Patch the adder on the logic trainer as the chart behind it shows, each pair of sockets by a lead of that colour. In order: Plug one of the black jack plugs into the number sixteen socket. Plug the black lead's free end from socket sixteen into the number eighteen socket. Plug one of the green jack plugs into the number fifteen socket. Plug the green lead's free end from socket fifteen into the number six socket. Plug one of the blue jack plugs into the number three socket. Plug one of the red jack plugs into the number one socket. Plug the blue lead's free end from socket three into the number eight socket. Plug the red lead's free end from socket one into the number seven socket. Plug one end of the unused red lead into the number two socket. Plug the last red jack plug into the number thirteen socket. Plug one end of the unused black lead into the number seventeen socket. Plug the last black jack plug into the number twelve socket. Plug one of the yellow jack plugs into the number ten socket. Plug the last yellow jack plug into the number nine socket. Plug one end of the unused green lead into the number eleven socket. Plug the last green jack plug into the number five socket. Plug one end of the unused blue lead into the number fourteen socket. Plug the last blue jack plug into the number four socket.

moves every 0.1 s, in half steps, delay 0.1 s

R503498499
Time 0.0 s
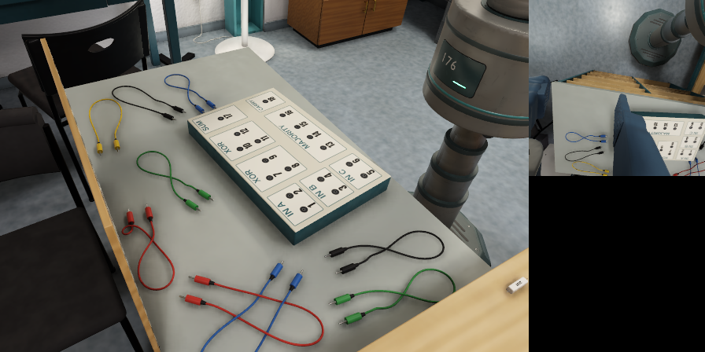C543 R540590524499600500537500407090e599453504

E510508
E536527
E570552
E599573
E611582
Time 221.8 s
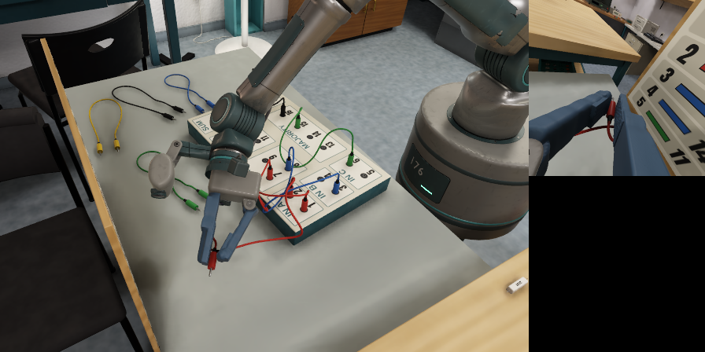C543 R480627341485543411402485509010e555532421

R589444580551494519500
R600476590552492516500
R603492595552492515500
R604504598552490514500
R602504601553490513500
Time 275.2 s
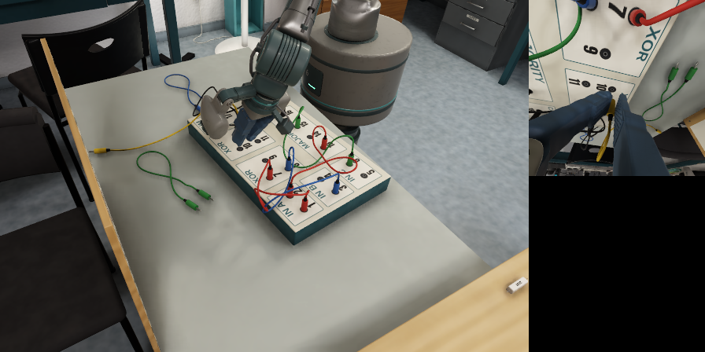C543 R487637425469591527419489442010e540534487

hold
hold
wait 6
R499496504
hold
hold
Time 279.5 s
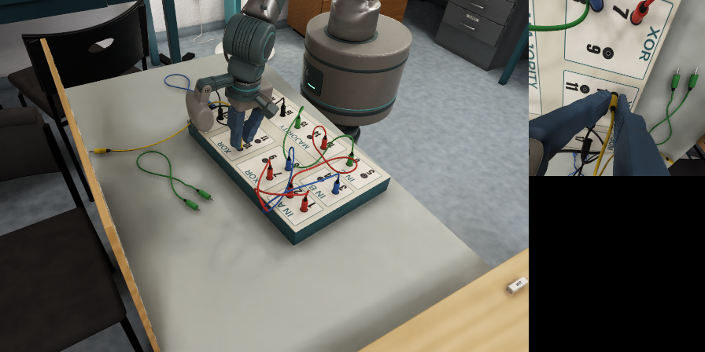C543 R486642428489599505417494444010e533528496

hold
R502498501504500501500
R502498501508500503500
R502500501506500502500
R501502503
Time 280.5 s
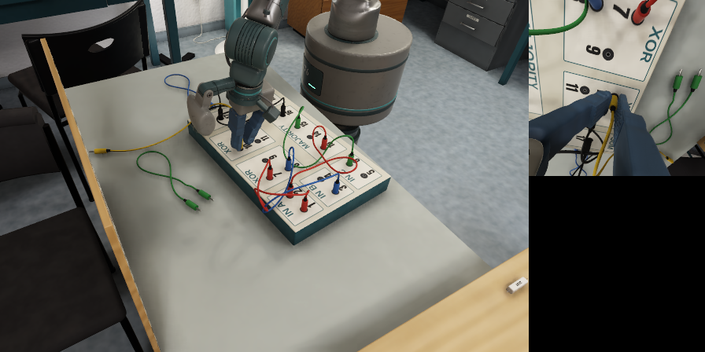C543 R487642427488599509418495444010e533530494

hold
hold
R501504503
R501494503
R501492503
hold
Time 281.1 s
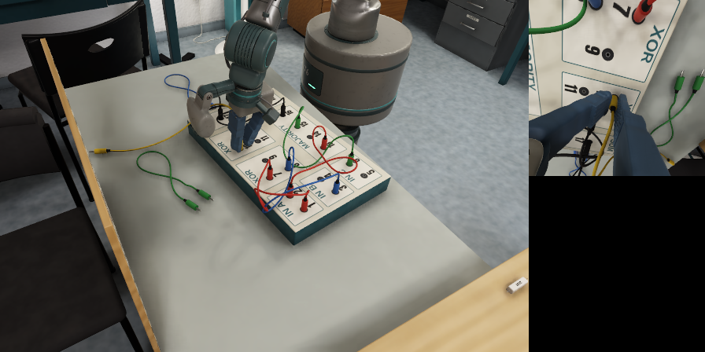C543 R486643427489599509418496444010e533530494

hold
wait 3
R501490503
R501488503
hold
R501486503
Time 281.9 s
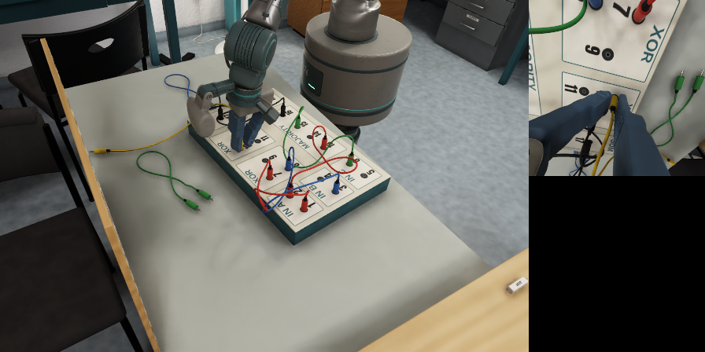C543 R486643427489599509417496444010e533530494

hold
hold
R499492502500500500510
R497494501500500500507
R498492499
R497484498
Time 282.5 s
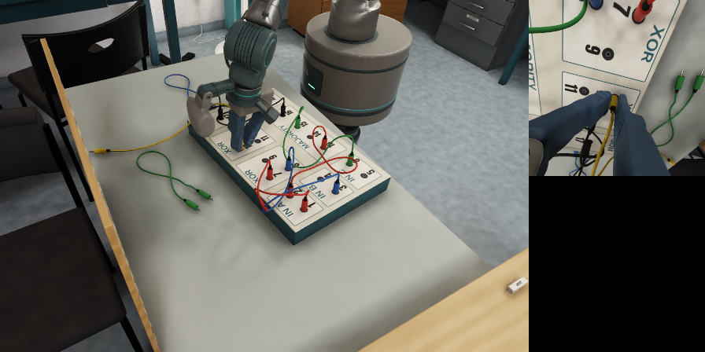C543 R486643428489599509417496444010e533530494

R504466501
R507440497502498501500
R506412499507484504500
R499402502514468505500
R488412503522454507500
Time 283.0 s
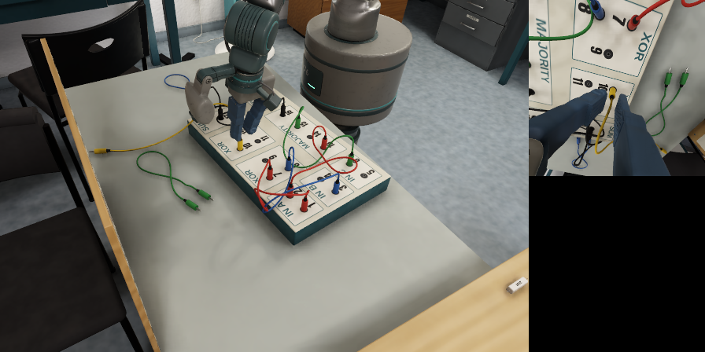C543 R486632426487599510420495441017e535526496

R476434506526444506500
R466454508531440506500
R456464512532440505500
R450472510533442503500
R445480510533442500500
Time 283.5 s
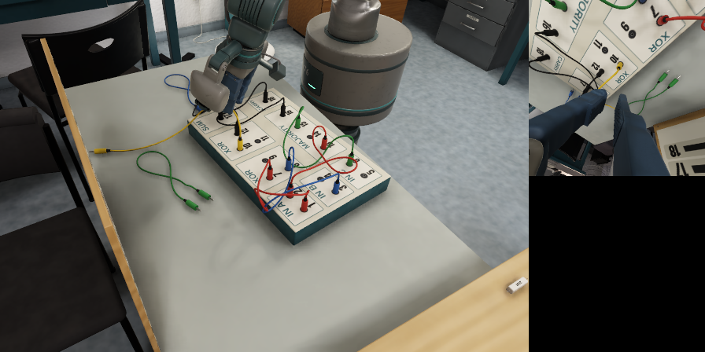C543 R480617428475594523455509411017e537527495

R442486510534442500500
R441490511534442498500
R443490512536442498500
R441492511536444496500
R441494509538444495500
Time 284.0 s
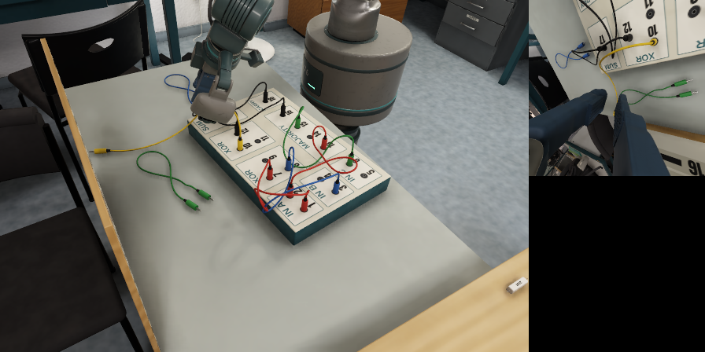C543 R466613430462586533503537407017e533534490

R441496509538444493500
R441496509537444490500
R443496511538446490500
R440494510537446490500
R442494510539446490500
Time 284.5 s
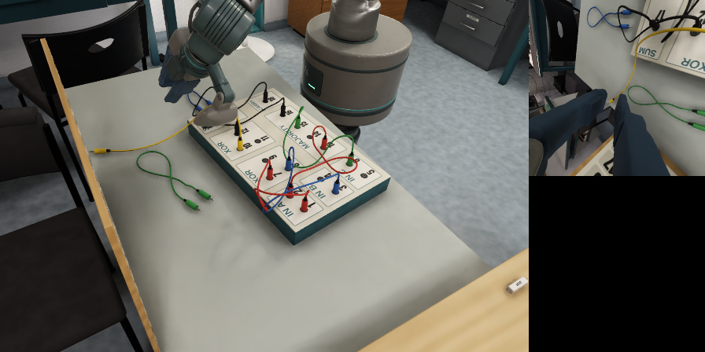C543 R450613431450578538546561436017e528541488

R440494508539446489500
R442496509539446488500
R441496508539446490500
R444496508539446490500
R443500507539446489500
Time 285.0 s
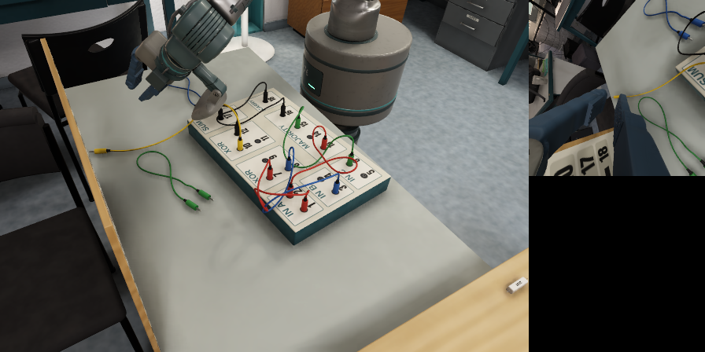C543 R435613433440570537572568487017e524546488

R442506508539446491500
R444510506539446493500
R446514506540446493500
R450522505540446493500
R453526506541446495500
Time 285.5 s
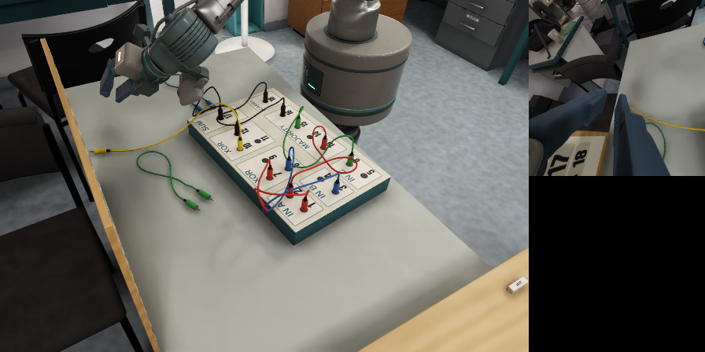C543 R421615434429564530570557543017e519547490

R458532502542446498500
R463536503540448500500
R468542501542448501500
R472542502542448502500
R473544503543448504500
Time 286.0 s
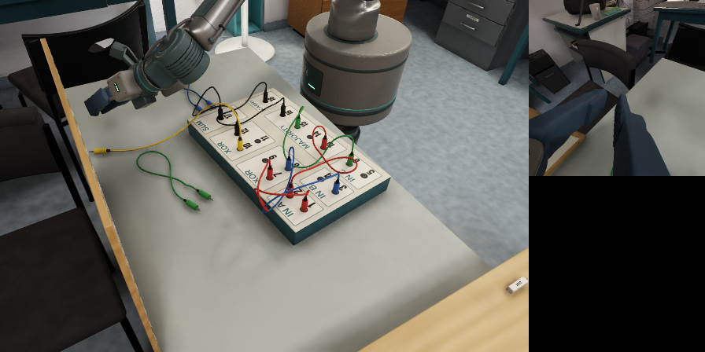C543 R410624434420557517540531586017e516548492

R477544503542448505500
R480546504543448508500
R483546505541452510500
R488550505533462509500
R493550505523472507500
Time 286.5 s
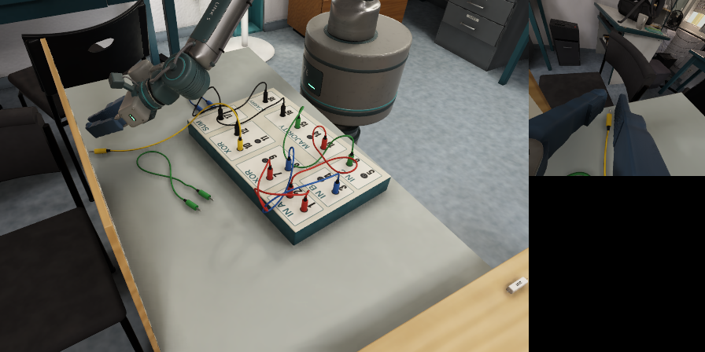C543 R404636435413549500497496600017e511549495

R496540507511486505500
R499528508
R500512504499500502500
R501502503
hold
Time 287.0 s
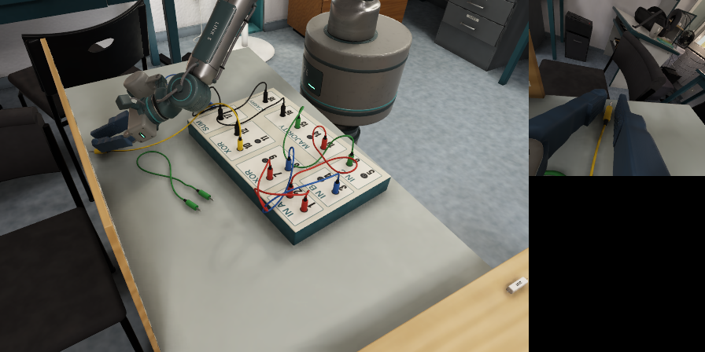C543 R403646436412546494485485598017e509554494

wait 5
R501498503
R501500503
hold
hold
hold
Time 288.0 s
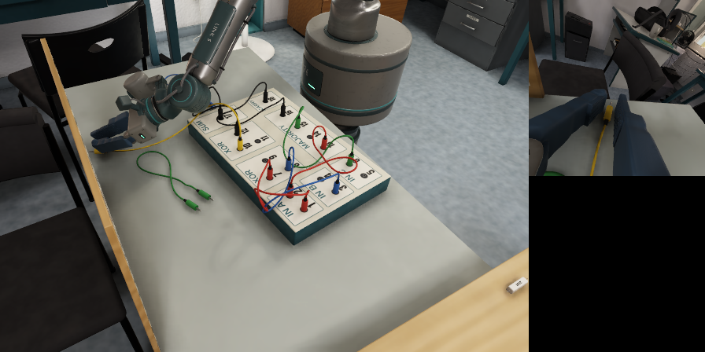C543 R402646436411546494485485598017e509555494

R498504504
R496510505
R493518506500502500500
R493520506
R497522505499502502500
R499520506
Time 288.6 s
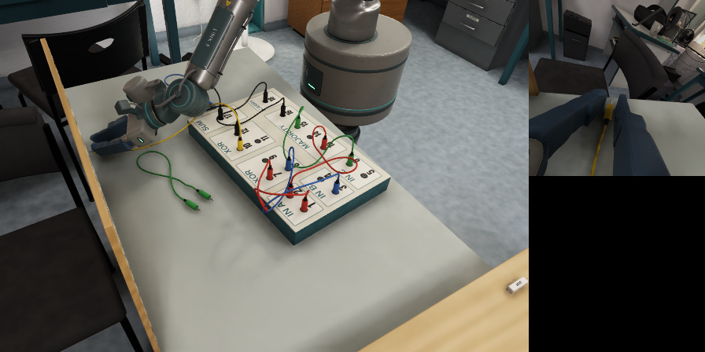C543 R401649436411546495486485598017e507558494

R502516505
R500510504
hold
R500504504500502500500
hold
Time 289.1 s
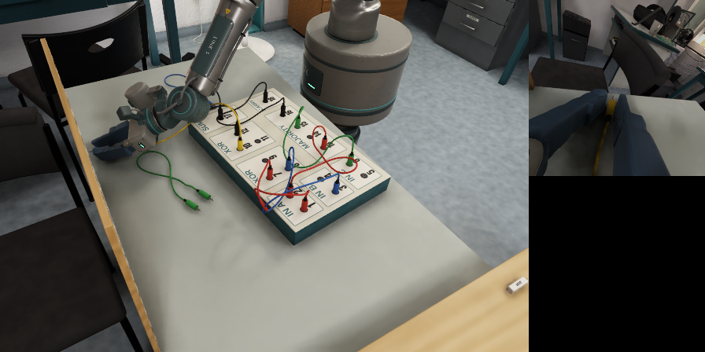C543 R401653436411545495487485598017e507561493

R501504503500500500483
hold
R500504504
hold
hold
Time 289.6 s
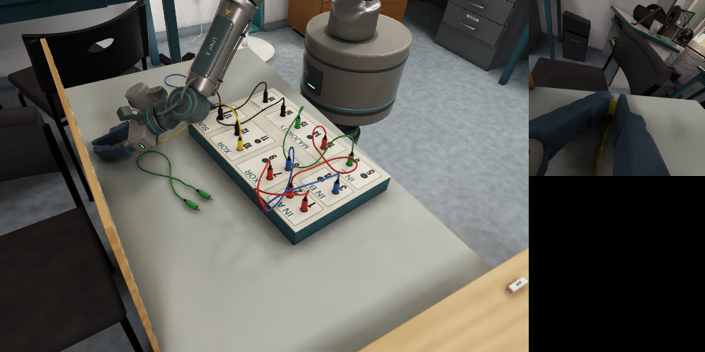C543 R401653436411545495487486598010e507561493

hold
R500500504
R500496504
R500486504
R500474504
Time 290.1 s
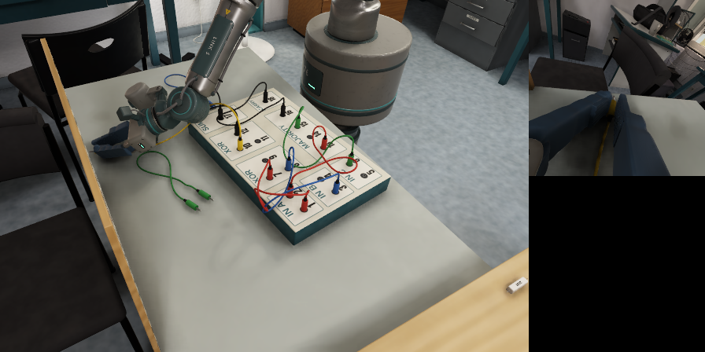C543 R401653437411545495487485598010e507561493

R501458503
R501450503
R501454503
R501468503
R501482503
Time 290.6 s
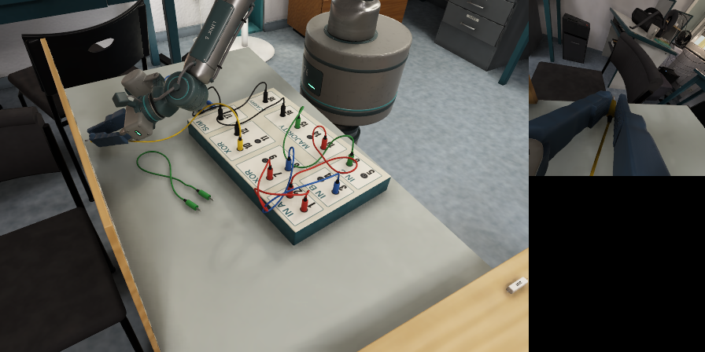C543 R401644437411545495487486598010e508554495

hold
hold
hold
R503482503
R503464503498502499500
R507444503490514493500
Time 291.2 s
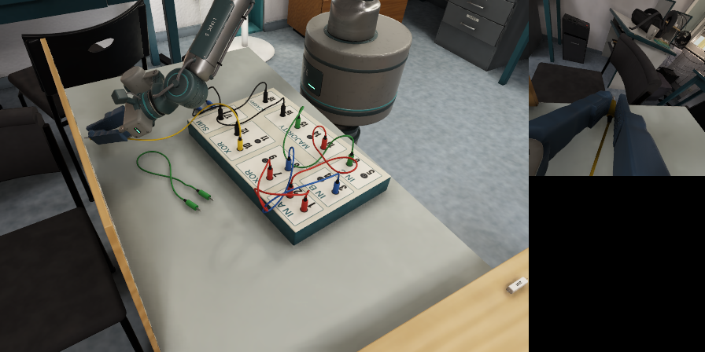C543 R401642437411545495487485598010e509553495

R513432506479526489500
R525422507467536484500
R537418509463544482500
R552422511460548483500
R567434513461550484500
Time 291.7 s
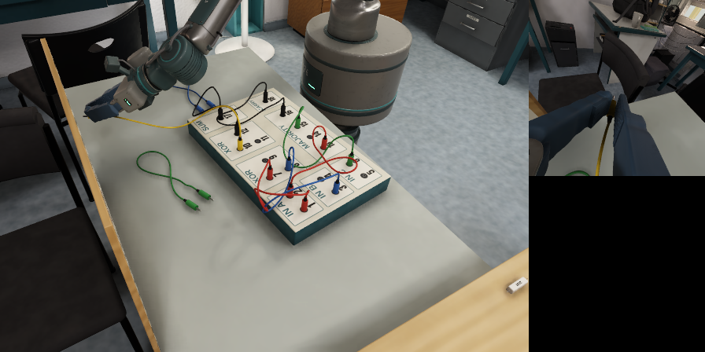C543 R404628437415552503505502600010e514543497

R581452514462550488500
R592468514460552490500
R600484513461552491500
R602492515459552492500
R603498515461552495500
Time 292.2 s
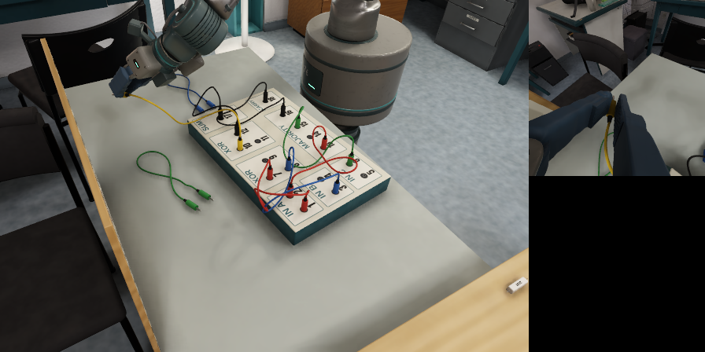C543 R425615440427566518550535579010e523532498

R604500515460552496500
R604500514459552498500
R605500514458550498500
R606500514457550498500
R605502512456550499500
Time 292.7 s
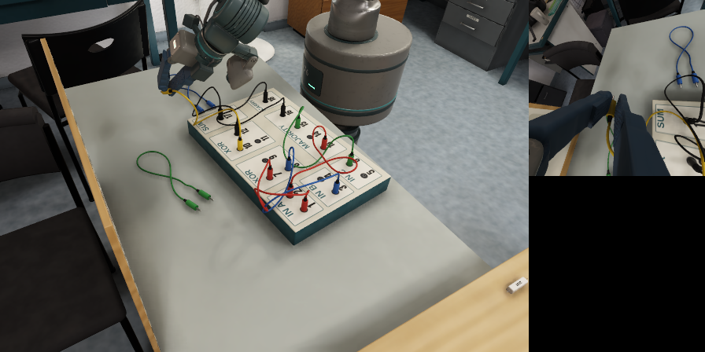C543 R451616442438575522577554535010e534522501

R604500509456548499500
R602500504456546499500
R602500494454546499500
R598502481453546498500
R592500464451544496500
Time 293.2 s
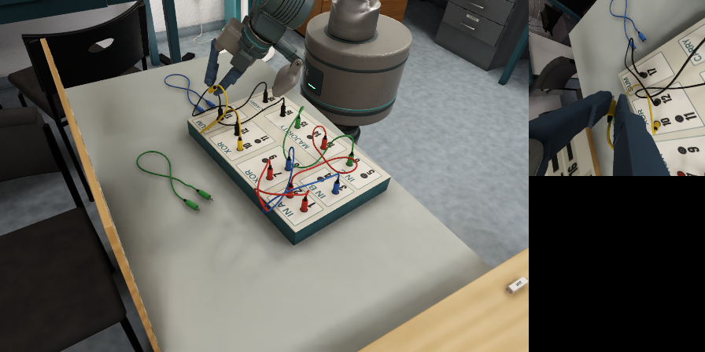C543 R474616443445582517581557485010e545512507

R583500448451542494500
R574502435450542491500
R566508428451542490500
R559520430449540488500
R552538437450538486500
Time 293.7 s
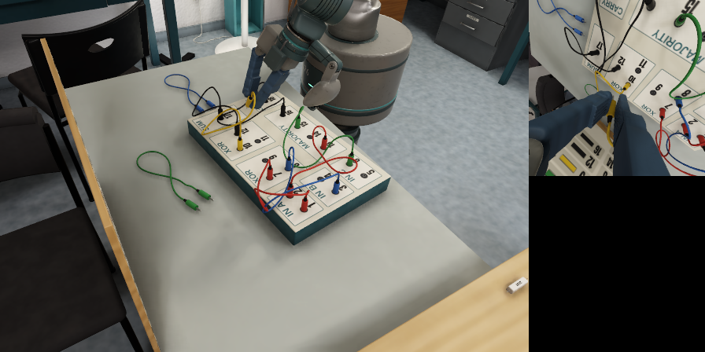C543 R496617429453588499565534432010e552510507

R539556456452534485500
R524570471457530486500
R512572489473520489500
R505566496487508495500
R502548501
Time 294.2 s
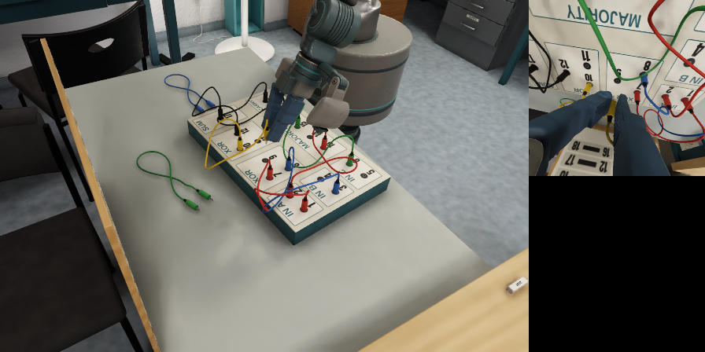C543 R505631418460589479544499410010e553513502

R503530504
R500510504500500500500
R501502503
hold
hold
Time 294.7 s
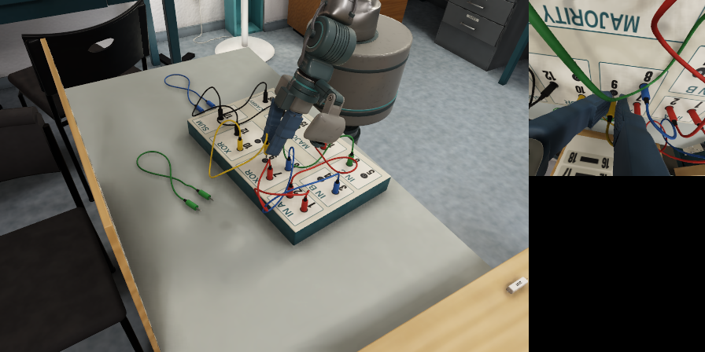C543 R505639418461589478543497410010e551516499

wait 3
R499500502
R498506504498500499500
R498508504
R501508503
R501510503
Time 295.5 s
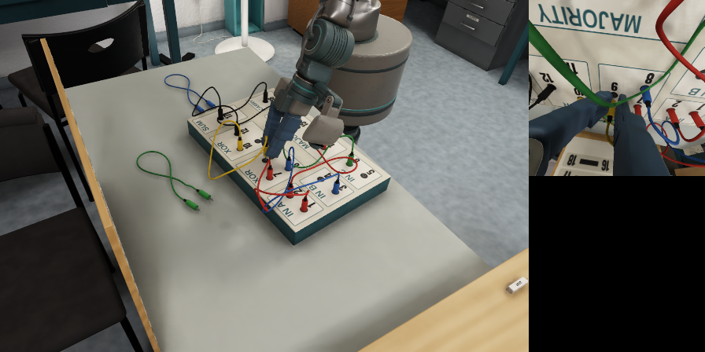C543 R505641418461589478543496410010e551517499

R501512503
R501510503
hold
hold
hold
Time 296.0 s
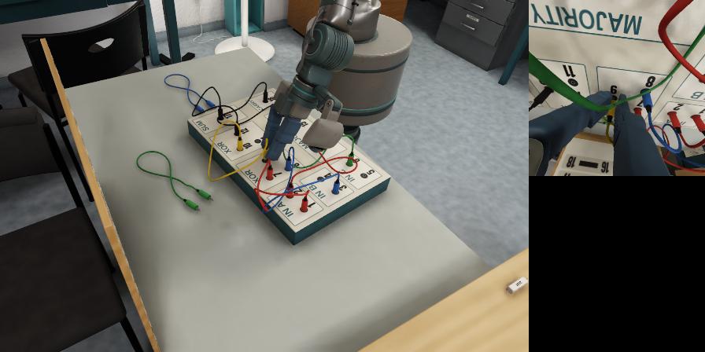C543 R505642418460589477543496410010e551518498

hold
R502498501500500500510
R503496499500500500506
hold
R503496499499500497500
R498494499505500485500
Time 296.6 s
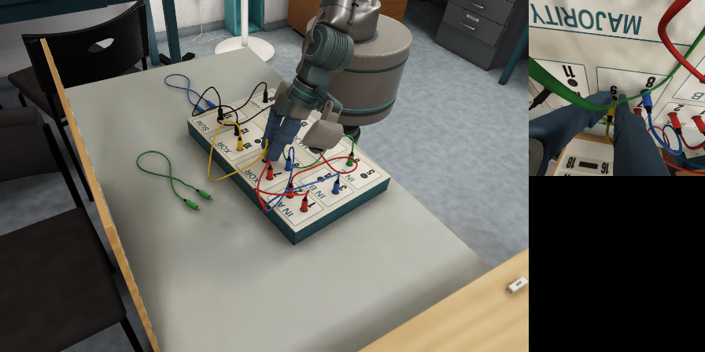C543 R505643418460589478543497410010e551518497

R496492500512500470500
R492490498517500459500
R494492499517500459500
R497492501513500466500
R499494502508500477484
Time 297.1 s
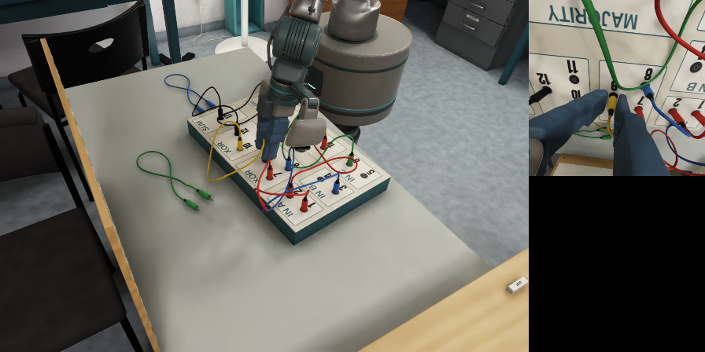C543 R503642417486598489542496409016e544521497

R501494503503500488500
hold
hold
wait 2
R499498502
hold
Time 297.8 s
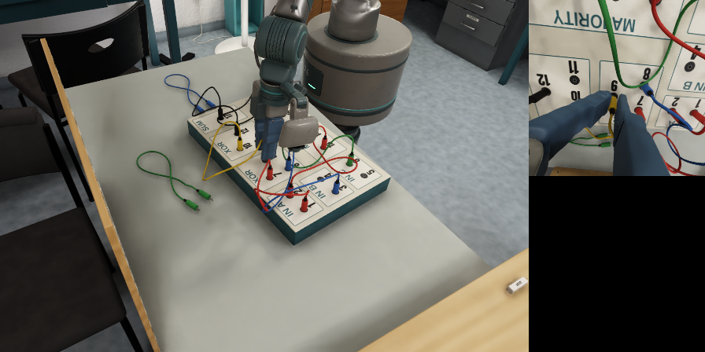C543 R503641417493599491541495409011e540524496

hold
R501496503497500507500
R503496503494500513500
R505498504494500513500
R503502503
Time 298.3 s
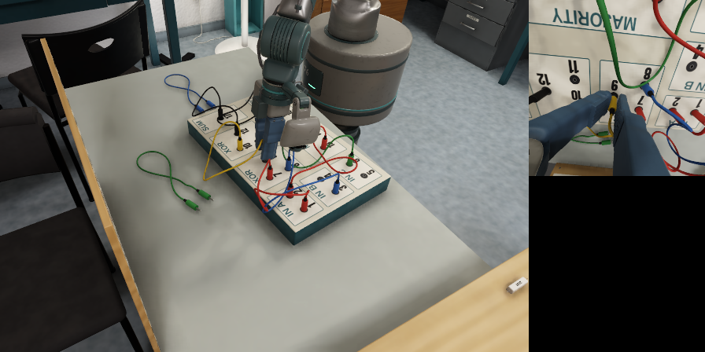C543 R503641417489599489541495409011e542523496

R501506503
R501510503
R501512503
R501516503
R501520503
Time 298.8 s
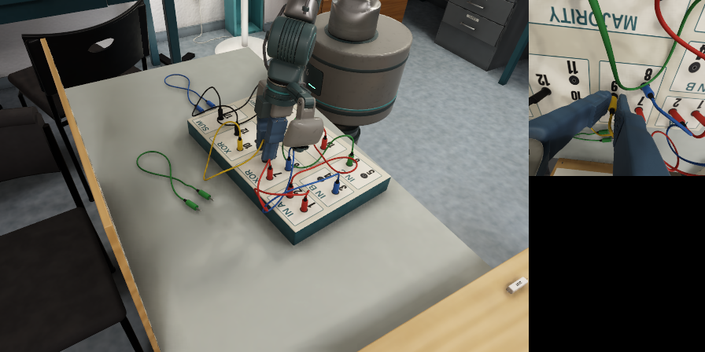C543 R503642417486598488541495409011e543522496

R503522503
R503522503
hold
hold
hold
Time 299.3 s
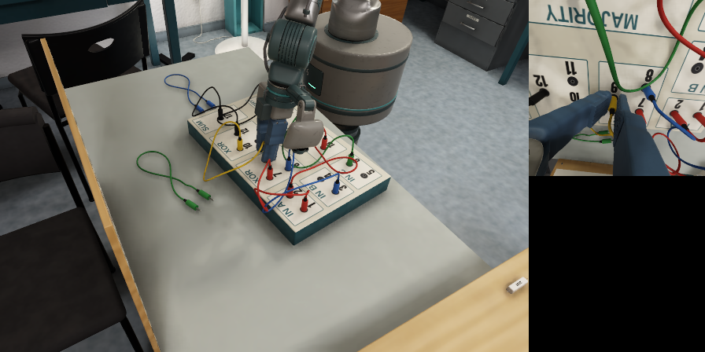C543 R503643417486598488541495409011e542523495

R501504503
R503494503
R501492503
hold
hold
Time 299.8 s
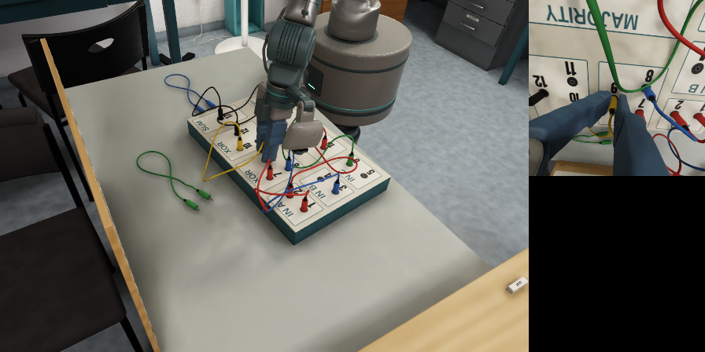C543 R503643417486598489542495409011e542523496

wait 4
R501490503
R501488503
hold
hold
R502492501500500500510
R503494499500500500506
R503490499
R504486502
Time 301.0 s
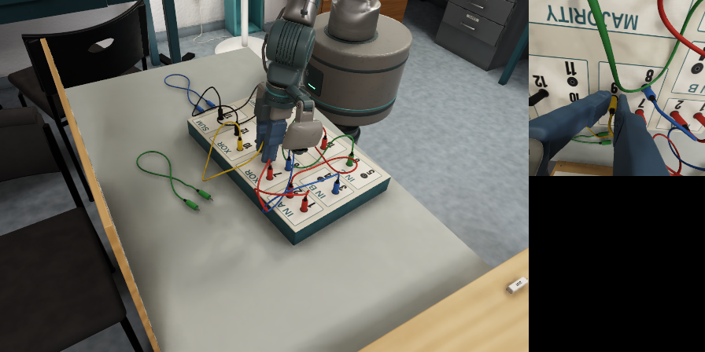C543 R503643417487598488541495409015e542523496

R506468505
R507442508
R502412505493508492500
R494398499486518483500
R478412491478528471500
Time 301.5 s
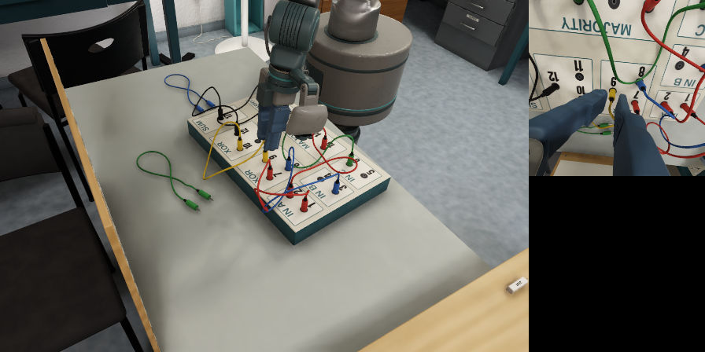C543 R504632417488598487540493409017e544518500

R467438481474534462500
R453466477474538456500
R447478473474538453500
R444486472478536452500
R443490472479534450500
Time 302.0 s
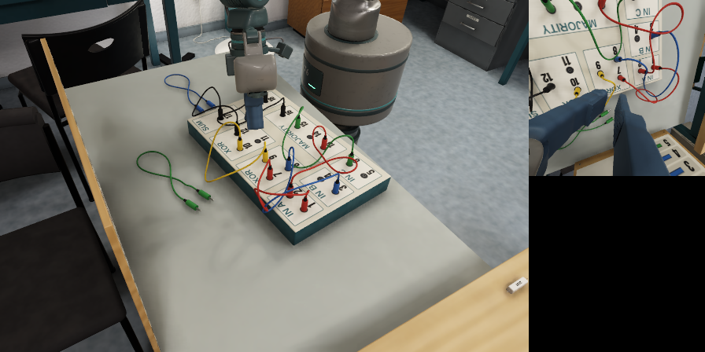C543 R495618412512594467506466406017e534517507

R443496471482532449500
R444502472484532446500
R448510473487530445500
R451520475488528443500
R462534479491526443500
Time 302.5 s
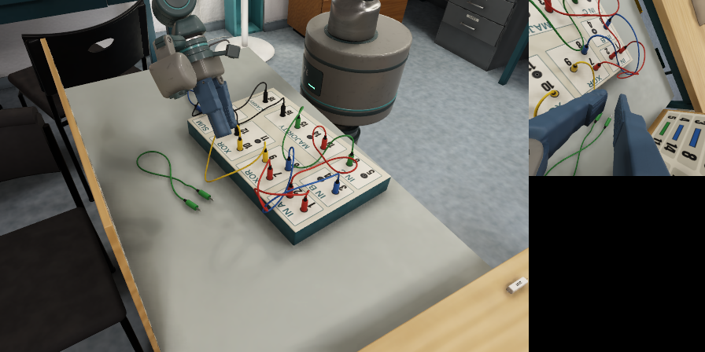C543 R480618405539576448463461416017e515533504

R473550485493524442500
R483570490494518446500
R487586492497514453500
R488588492499508470500
R490578492499504487500
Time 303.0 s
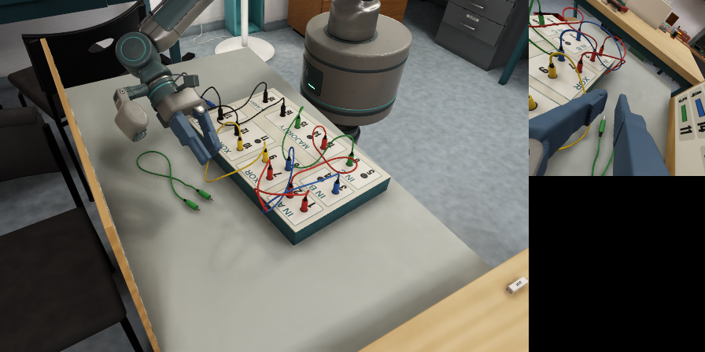C543 R473632401558550436435482426017e500560500

R490554494
R494534497
R497512499
hold
hold
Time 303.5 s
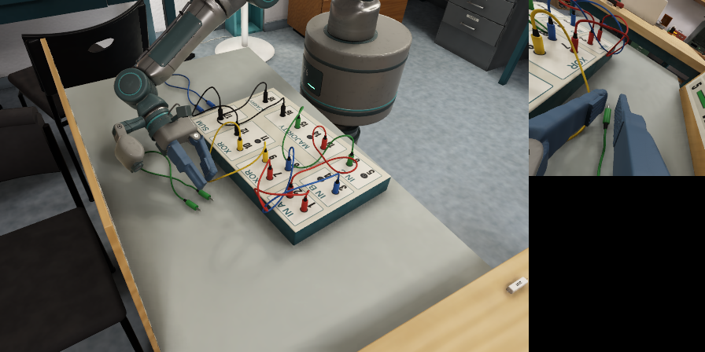C543 R470646399560546435433485428017e496575498

hold
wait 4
R502498504
R502500504
hold
R502498504
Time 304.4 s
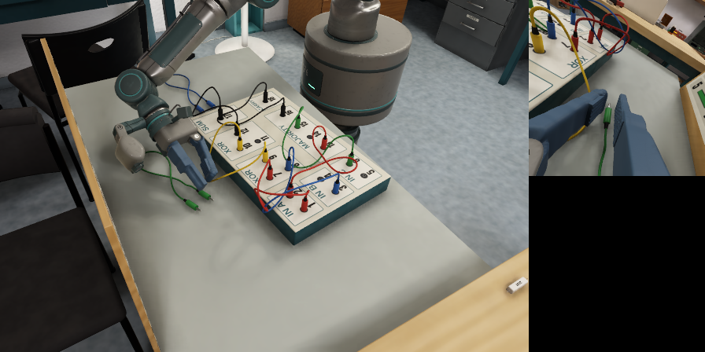C543 R471646399560546435433485428017e496575498

hold
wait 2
R503502501
R502510499
R501516497
R499520498
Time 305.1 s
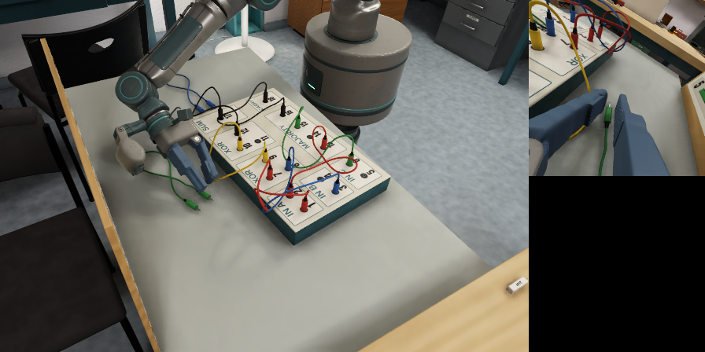C543 R471648398560546435433485428017e496576498

R500522500500498500500
R500520500
R501514502
R501508502498500501500
hold
